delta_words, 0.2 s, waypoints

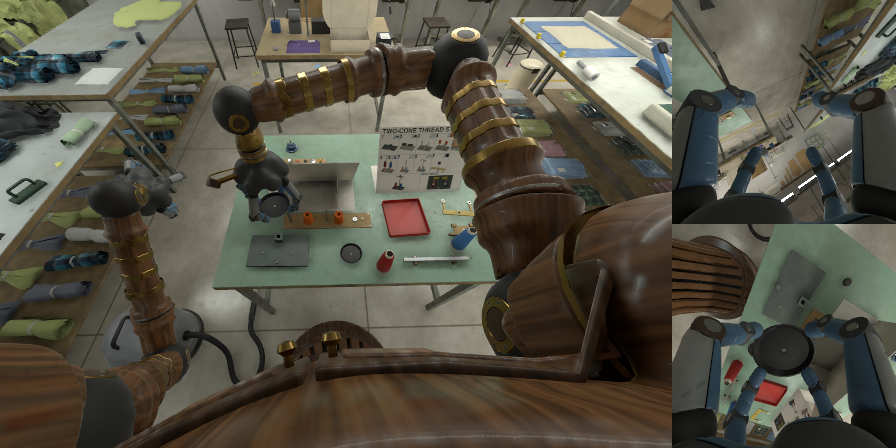R -182 529 394, 0 100 0, 27 0 96, 87, tips 0 -53 178, 53 -1 178, 0 53 178, -53 -1 178. L -570 554 471, -40 65 65, -82 7 -57, 112, tips 0 66 179, 66 0 179, 0 -66 179, -66 0 179. Base. Head -11 58. Camera 870, 0 85 52, 100 0 0

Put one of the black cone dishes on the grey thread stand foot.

R right 2 down 50 near 4 ccw 1 close 15t500509498i487500497m500486496r512499497 L right 0 close 1t500500500i500500500m500500500r500500500 B500500500 E500500
